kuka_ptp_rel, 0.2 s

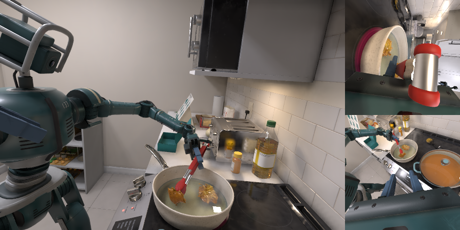R joints 141 74 -107 110 -42 68 -28, 401 -213 369, 31 73 -61, 92 -38 1, 36. L joints 76 66 -89 82 -15 41 -15, 581 269 120, 50 -82 -29, -8 -37 92, 27. Torso joints 424. Base. Camera 691 -378 470, -34 91 -24, 93 36 6

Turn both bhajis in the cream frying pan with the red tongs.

R: PTP_REL {A1 -0.02, A2 -0.11, A3 -0.01, A4 -0.03, A5 0.00, A6 -0.05, A7 0.03}
L: PTP_REL {A1 -0.88, A2 -0.32, A3 0.43, A4 -2.20, A5 0.70, A6 1.73, A7 -1.32}
L: GRIP(22.2)
